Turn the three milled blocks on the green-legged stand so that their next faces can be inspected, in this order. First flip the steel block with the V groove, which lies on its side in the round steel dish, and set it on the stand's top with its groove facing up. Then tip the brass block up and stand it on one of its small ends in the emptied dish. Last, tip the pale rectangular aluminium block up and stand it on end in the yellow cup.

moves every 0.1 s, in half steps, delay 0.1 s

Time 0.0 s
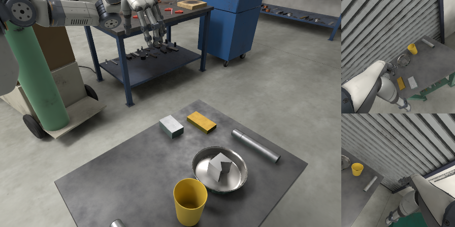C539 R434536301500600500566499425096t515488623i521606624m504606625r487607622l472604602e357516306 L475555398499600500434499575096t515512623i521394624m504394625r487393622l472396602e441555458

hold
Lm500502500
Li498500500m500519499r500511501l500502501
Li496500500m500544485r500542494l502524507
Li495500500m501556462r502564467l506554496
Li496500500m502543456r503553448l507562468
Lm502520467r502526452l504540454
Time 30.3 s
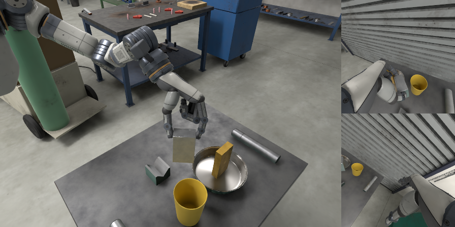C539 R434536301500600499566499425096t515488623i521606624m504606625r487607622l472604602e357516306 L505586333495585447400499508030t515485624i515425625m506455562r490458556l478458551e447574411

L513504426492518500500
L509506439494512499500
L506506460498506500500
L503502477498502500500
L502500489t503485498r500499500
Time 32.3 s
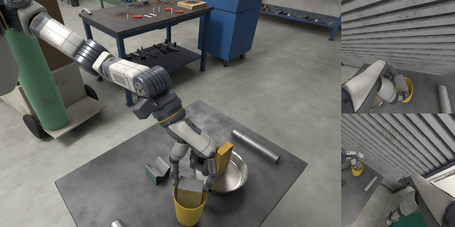C539 R434536301500600500566499425096t515488623i521606624m504606625r487607622l472604602e357516306 L507601312490591459403500524030t516485624i515426625m506455562r490457556l478458550e444566389

hold
hold
hold
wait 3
L500496500
hold
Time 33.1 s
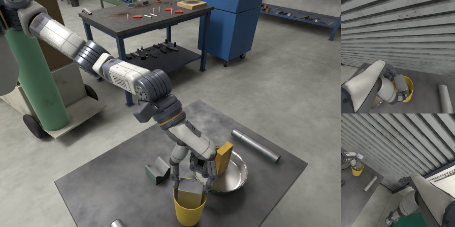C539 R434536301500600500566499425096t515488623i521606624m504606625r487607622l472604602e357516306 L508602312490591459403500524030t516485624i515426625m506455562r490457556l478458550e444567390

L498496500
hold
hold
hold
L500498500t501488498i501511498
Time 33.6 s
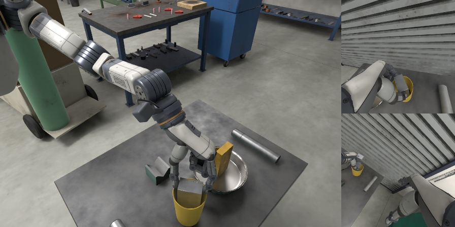C539 R434536301500600500566499425096t515488623i521606624m504606625r487607622l472604602e357516306 L507602312490591459403500524030t516485624i515426625m506455562r490457556l478458550e444567390

Lt500496500i500504500
Lt500501500i500499500
L500498500t500503500i500497500
Lt500505500i500495500
Lt500512500i500486500m500501505r500502503l500502503
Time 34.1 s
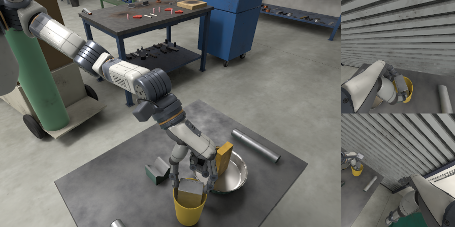C539 R434536301500600499566499425096t515488623i521606624m504606625r487607622l472604602e357516306 L507602312490590458403501524033t516487624i515423625m506455562r490457556l478458550e444566390

Lt499508500i500488500m500502507r500501503
Li500493500m500502508r500502507l501502506
Lt499500500m500500506r500500504l501501503
Lt500499500m500500505r500501503l501502503
Lr500500502l501501503
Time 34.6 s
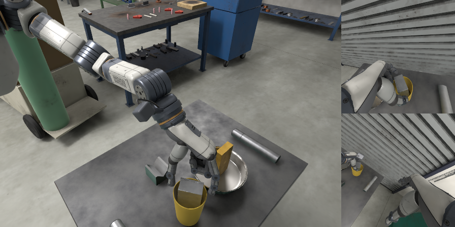C539 R434536301500600500566499425096t515488623i521606624m504606625r487607622l472604602e357516306 L507602312490590459403500524047t515496624i515411626m506457571r490459562l478460556e444566390

Lm500500502r500500502
Lr500500502
Lr500500502l500500501
Ll500500501
Lr500501501
L500502500r500501501
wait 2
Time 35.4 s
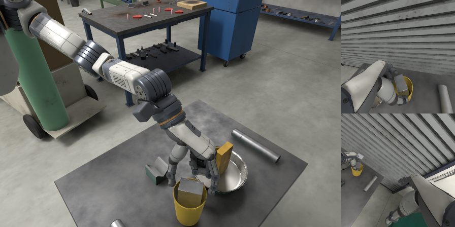C539 R434536301500600500566499425096t515488623i521606624m504606625r487607622l472604602e357516306 L507602312490590459403500524046t515495624i515412626m506457574r490460566l479461559e444567390

hold
L500492500t500512500i500487500
L500480500
L500460500
L500442502
L500426508504500499500
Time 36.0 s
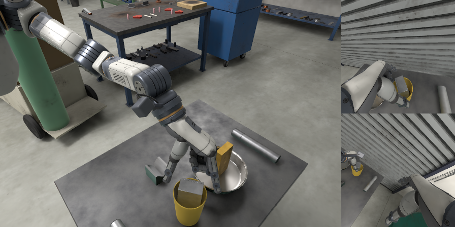C539 R434536301500600500566499425096t515488623i521606624m504606625r487607622l472604602e357516306 L507598312490590459403500524063t515507625i515400626m506457574r490460566l479461559e444565390

L499418515506500499500
L498418527508500498500e517466515
L497426542508500500500
L497442552508500500500
L495462552506502499500
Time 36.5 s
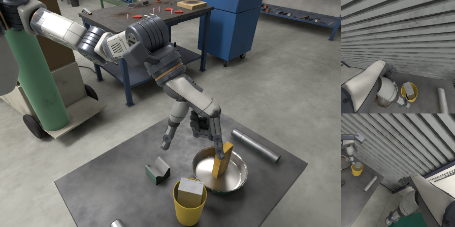C539 R434536301500600500566499425096t515488623i521606624m504606625r487607622l472604602e357516306 L507577319491593464403500524063t515507624i515401626m506457574r490460566l479461559e448558393

L497478542504500499500
L500490527
L501496512
hold
hold
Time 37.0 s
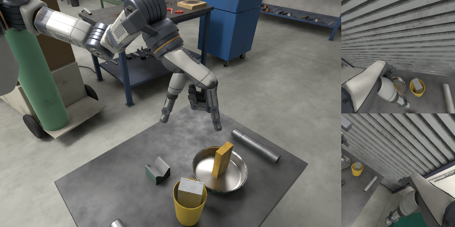C539 R434536301500600500566499425096t515488623i521606624m504606625r487607622l472604602e357516306 L507571328492594466403500524063t515507624i515401626m506457574r490460566l479461559e451558399

hold
L500500500
hold
hold
hold
